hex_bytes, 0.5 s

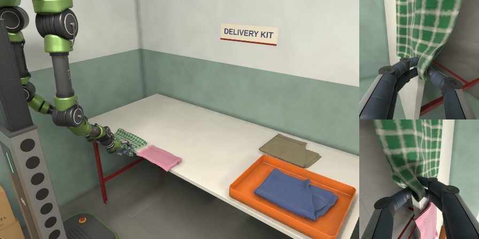R -334 888 1470, 58 47 66, 32 -88 35, 0, tips 0 -9 145, 12 6 147, -12 6 146. L -501 888 1614, 59 47 66, -31 88 -35, 0, tips 0 9 146, 12 -7 148, -12 -6 148. Base. Camera 1704, -1 43 90, 100 2 0

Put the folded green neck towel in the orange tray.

7FA8A57DD86C7FF7FBFFF8008008008008008008008008007FF75E7DC7918047F9FFF800800800800800800800800800800800800
